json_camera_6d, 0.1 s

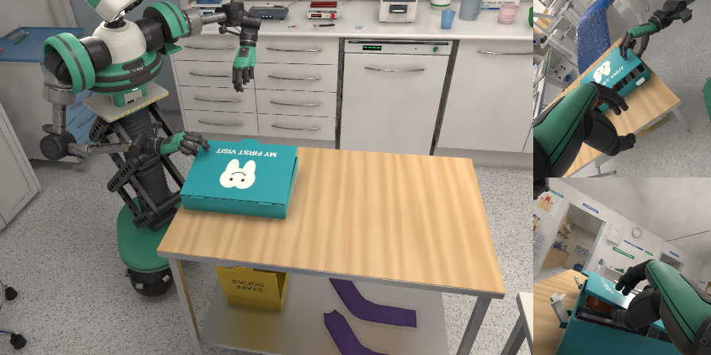R -215 -91 1497, 86 42 28, 48 -49 -73, 28, tips 15 26 125, 23 69 125, 6 68 125, -10 40 66, -21 39 59. L -90 -338 1613, 5 78 62, 27 -61 74, 40, tips 15 -19 124, 24 -74 126, 7 -74 125, -10 -40 66, -21 -39 59. Base. Camera 1739, -6 -79 -62
{"right": {"position": [-0.215, -0.091, 1.497], "rotation": [0.168, -0.767, 0.619, 0.476, -0.487, -0.732], "gripper": 0.028, "thumb": [0.015, 0.026, 0.125], "index": [0.023, 0.069, 0.125], "middle": [0.006, 0.068, 0.125], "ring": [-0.010, 0.040, 0.066], "little": [-0.021, 0.039, 0.059]}, "left": {"position": [-0.090, -0.338, 1.613], "rotation": [-0.962, -0.128, 0.240, 0.267, -0.611, 0.745], "gripper": 0.040, "thumb": [0.015, -0.019, 0.124], "index": [0.024, -0.074, 0.126], "middle": [0.007, -0.074, 0.125], "ring": [-0.010, -0.040, 0.066], "little": [-0.021, -0.039, 0.059]}, "base": [0.000, 0.000, 0.000]}

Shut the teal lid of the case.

{"right": {"position": [-0.214, -0.084, 1.506], "rotation": [0.183, -0.728, 0.661, 0.488, -0.516, -0.704], "gripper": 0.027, "thumb": [0.015, 0.027, 0.124], "index": [0.023, 0.068, 0.125], "middle": [0.006, 0.068, 0.125], "ring": [-0.010, 0.041, 0.066], "little": [-0.021, 0.039, 0.059]}, "left": {"position": [-0.089, -0.338, 1.613], "rotation": [-0.962, -0.128, 0.240, 0.267, -0.611, 0.745], "gripper": 0.040, "thumb": [0.015, -0.020, 0.125], "index": [0.024, -0.074, 0.126], "middle": [0.007, -0.075, 0.125], "ring": [-0.010, -0.040, 0.066], "little": [-0.022, -0.039, 0.058]}, "base": [0.000, 0.000, 0.000]}
